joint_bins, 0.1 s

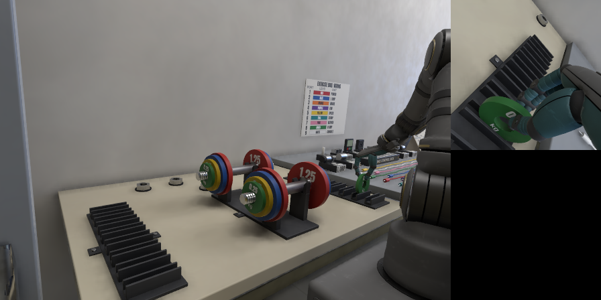R joints 72 10 11 112 43 47 -88, 340 -304 81, 0 0 -100, 100 0 0, 4, tips 13 31 104, 20 48 105, 8 48 106. Torso joints 452. Base. Camera -78 557 301, 80 -57 -18, -57 -82 4

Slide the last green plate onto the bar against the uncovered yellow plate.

124 115 129 137 125 120 147 0 128 128 128 128 128 128 128 128 128 128 128 128 128
